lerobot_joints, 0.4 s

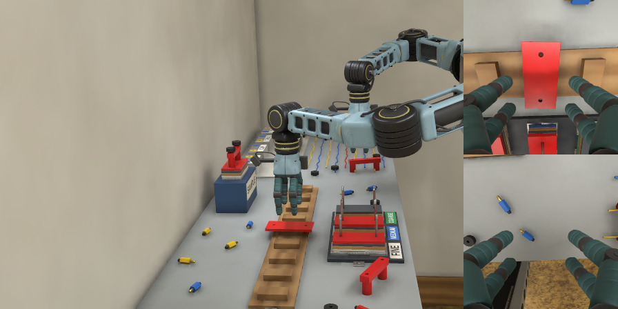R joints 108 65 -112 127 -88 81 -27, 384 -226 133, 0 0 -100, -4 -100 0, 61, tips 19 -38 131, 19 39 131, -19 38 131, -19 -39 131. L joints 73 33 -75 76 -106 91 -52, 559 185 84, 1 0 -100, -5 -100 0, 62, tips 19 39 131, 19 -39 131, -19 -39 131, -19 39 131. Torso joints 740. Base. Camera 386 1715 596, 19 -95 -24, -98 -18 -6
{"right_j1.pos": 108.1, "right_j2.pos": 64.7, "right_j3.pos": -112.5, "right_j4.pos": 126.8, "right_j5.pos": -87.7, "right_j6.pos": 80.5, "right_j7.pos": -27.1, "right_grip.pos": 54, "right_thumb_x.pos": 18.6, "right_thumb_y.pos": -38.3, "right_thumb_z.pos": 130.6, "right_index_x.pos": 18.6, "right_index_y.pos": 38.6, "right_index_z.pos": 131.1, "right_middle_x.pos": -18.6, "right_middle_y.pos": 38.3, "right_middle_z.pos": 130.9, "right_ring_x.pos": -18.6, "right_ring_y.pos": -38.6, "right_ring_z.pos": 131.0, "left_j1.pos": 72.7, "left_j2.pos": 32.9, "left_j3.pos": -74.6, "left_j4.pos": 75.5, "left_j5.pos": -105.7, "left_j6.pos": 91.5, "left_j7.pos": -52.4, "left_grip.pos": 56, "left_thumb_x.pos": 18.6, "left_thumb_y.pos": 39.1, "left_thumb_z.pos": 131.4, "left_index_x.pos": 18.6, "left_index_y.pos": -39.3, "left_index_z.pos": 130.9, "left_middle_x.pos": -18.6, "left_middle_y.pos": -38.8, "left_middle_z.pos": 130.9, "left_ring_x.pos": -18.6, "left_ring_y.pos": 38.5, "left_ring_z.pos": 130.8, "t1.pos": 740.3, "forward.pos": 0.0, "left.pos": 0.0, "turn_left.pos": 0.0}

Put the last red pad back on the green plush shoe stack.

{"right_j1.pos": 108.1, "right_j2.pos": 64.7, "right_j3.pos": -112.5, "right_j4.pos": 126.8, "right_j5.pos": -87.7, "right_j6.pos": 80.5, "right_j7.pos": -27.2, "right_grip.pos": 54, "right_thumb_x.pos": 18.5, "right_thumb_y.pos": -38.6, "right_thumb_z.pos": 130.6, "right_index_x.pos": 18.6, "right_index_y.pos": 38.1, "right_index_z.pos": 131.0, "right_middle_x.pos": -18.6, "right_middle_y.pos": 37.7, "right_middle_z.pos": 130.8, "right_ring_x.pos": -18.6, "right_ring_y.pos": -38.9, "right_ring_z.pos": 131.0, "left_j1.pos": 70.7, "left_j2.pos": 32.0, "left_j3.pos": -75.6, "left_j4.pos": 73.6, "left_j5.pos": -106.8, "left_j6.pos": 88.8, "left_j7.pos": -53.2, "left_grip.pos": 55, "left_thumb_x.pos": 18.6, "left_thumb_y.pos": 39.0, "left_thumb_z.pos": 131.4, "left_index_x.pos": 18.6, "left_index_y.pos": -39.1, "left_index_z.pos": 130.9, "left_middle_x.pos": -18.6, "left_middle_y.pos": -38.6, "left_middle_z.pos": 131.0, "left_ring_x.pos": -18.6, "left_ring_y.pos": 38.9, "left_ring_z.pos": 130.9, "t1.pos": 740.3, "forward.pos": 0.1, "left.pos": 0.1, "turn_left.pos": 0.0}
